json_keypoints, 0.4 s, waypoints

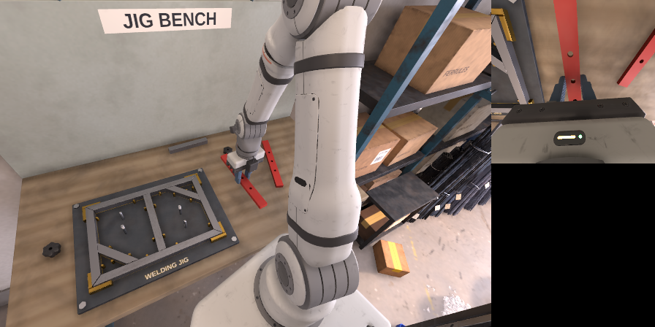R 400 -151 61, 0 0 -100, -12 -99 0, 28. Base. Camera 57 222 671, 46 -51 -73, -65 -76 12
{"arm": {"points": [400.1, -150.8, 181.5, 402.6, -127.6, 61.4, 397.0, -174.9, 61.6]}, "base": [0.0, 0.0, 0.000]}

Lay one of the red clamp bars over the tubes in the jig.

{"arm": {"points": [424.6, 9.4, 203.1, 426.4, 19.1, 83.1, 422.5, -0.9, 83.1]}, "base": [-0.1, 0.0, 0.000]}
